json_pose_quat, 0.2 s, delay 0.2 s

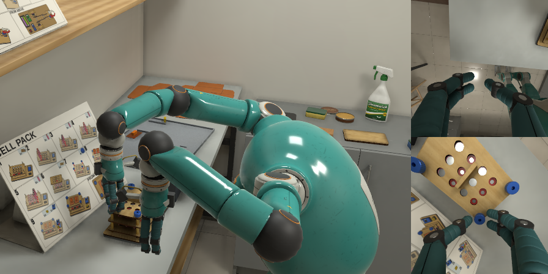R 514 143 103, 1 1 -100, -54 84 0, 25, tips 0 -21 145, 12 21 146, -12 20 147. L 361 392 171, 0 0 -100, -8 -100 0, 17, tips 0 18 145, 12 -17 146, -12 -17 147. Base. Camera 229 1321 858, 3 -91 -41, -100 -6 6
{"right": {"position": [0.514, 0.143, 0.103], "rotation": [0.005, -0.284, 0.959, 0.001], "gripper": 0.025, "thumb": [0.000, -0.021, 0.145], "index": [0.012, 0.021, 0.146], "middle": [-0.012, 0.020, 0.147]}, "left": {"position": [0.361, 0.392, 0.171], "rotation": [0.002, 0.999, -0.041, 0.001], "gripper": 0.017, "thumb": [0.000, 0.018, 0.145], "index": [0.012, -0.017, 0.146], "middle": [-0.012, -0.017, 0.147]}, "base": [0.000, 0.000, 0.000]}

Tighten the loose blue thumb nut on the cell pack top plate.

{"right": {"rotation": [0.006, -0.691, 0.723, -0.003], "gripper": 0.024, "index": [0.012, 0.022, 0.146]}, "left": {"gripper": 0.018, "middle": [-0.012, -0.016, 0.147]}}
